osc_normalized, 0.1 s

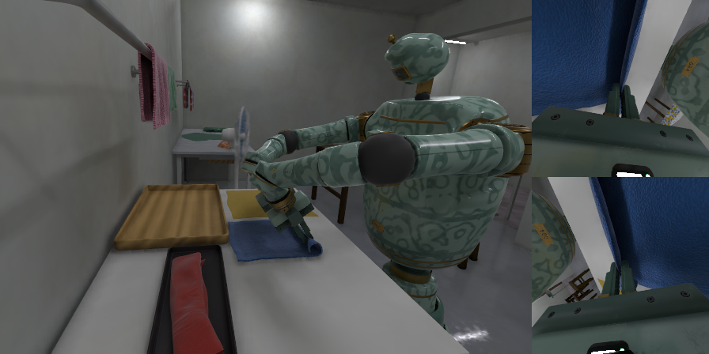R 415 -80 34, -57 2 -82, 82 0 -57, 6. L 410 54 35, -57 -2 -82, -82 -1 57, 6. Base. Camera 693 702 386, -23 -94 -26, -97 22 6

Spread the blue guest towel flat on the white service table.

[0.012, -0.001, -0.010, 0.008, 0.033, -0.001, 0.88, 0.008, -0.001, -0.009, 0.001, 0.033, 0.001, 0.88, 0.000, 0.000, 0.000]
